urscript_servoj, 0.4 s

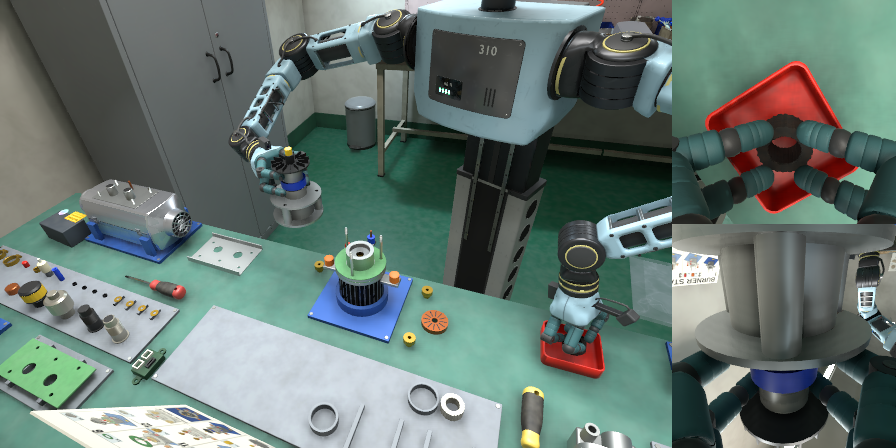R joints 62 70 -89 93 2 61 -28, 461 -171 285, 10 99 0, -99 10 0, 41, tips 19 -29 130, 19 29 130, -19 25 130, -19 -26 130. L joints 75 86 -131 133 -144 65 61, 233 365 31, 2 24 -97, 99 -11 0, 14, tips 19 15 108, 19 -14 108, -19 -15 108, -19 15 109. Torso joints 785. Base. Camera 825 423 693, -49 -62 -61, -75 66 -8
servoj([1.0815, 1.2244, -1.5488, 1.6306, 0.0425, 1.0700, -0.4888]) # right
rq_move(161) # right
set_thumb([0.019, -0.029, 0.130]) # right
set_index([0.019, 0.029, 0.130]) # right
set_middle([-0.019, 0.025, 0.130]) # right
set_ring([-0.019, -0.026, 0.130]) # right
servoj([1.3025, 1.5026, -2.2858, 2.3129, -2.5193, 1.1393, 1.0681]) # left
rq_move(224) # left
set_thumb([0.019, 0.015, 0.108]) # left
set_index([0.019, -0.014, 0.108]) # left
set_middle([-0.019, -0.015, 0.108]) # left
set_ring([-0.019, 0.015, 0.109]) # left
set_torso([0.785])
set_base([0.000, 0.000, 0.0000])

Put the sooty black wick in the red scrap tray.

servoj([1.0822, 1.2268, -1.5481, 1.6345, 0.0432, 1.0696, -0.4886]) # right
rq_move(196) # right
set_thumb([0.019, -0.005, 0.123]) # right
set_index([0.020, -0.010, 0.112]) # right
set_middle([-0.018, -0.010, 0.113]) # right
set_ring([-0.019, 0.008, 0.115]) # right
servoj([1.1272, 1.4625, -2.1448, 2.2675, -2.5439, 1.1142, 1.0995]) # left
rq_move(255) # left
set_thumb([0.019, 0.012, 0.107]) # left
set_index([0.019, -0.009, 0.105]) # left
set_middle([-0.019, -0.010, 0.105]) # left
set_ring([-0.019, 0.010, 0.106]) # left
